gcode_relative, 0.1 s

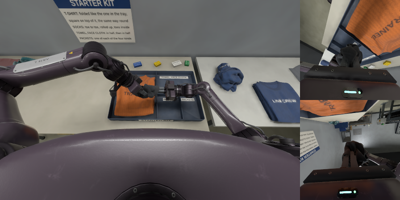R 434 -20 220, 3 100 2, -100 3 1, 3. L 405 34 242, 5 -50 -86, 85 47 -22, 10. Base. Head 0 63. Camera 119 0 713, 45 0 -89, 0 -100 0

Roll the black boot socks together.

T1 G91 G1 X0.0 Y0.0 Z0.0 A0.2 B3.8 C-0.1 S2.2
T2 G91 G1 X0.0 Y0.0 Z0.0 A0.0 B0.0 C0.0 S7.8
